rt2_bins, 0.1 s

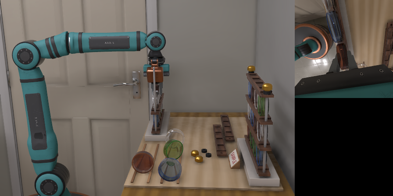R 534 161 189, 0 0 -100, 97 23 0, 22. Camera 1047 -1423 560, -32 92 -23, 95 33 -3

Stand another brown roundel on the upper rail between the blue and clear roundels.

0 128 128 125 128 128 128 255
